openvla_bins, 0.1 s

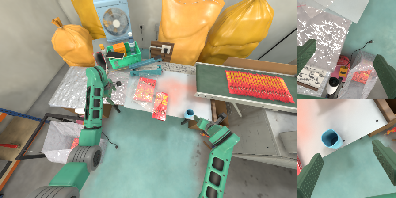R 340 133 617, 21 -9 97, 91 39 -16, 88. L -254 -21 718, 4 41 91, 2 91 -41, 104. Base. Camera 761, 0 -44 -90

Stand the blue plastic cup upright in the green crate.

122 121 136 133 129 122 216 128 128 128 128 128 128 255 128 128 128
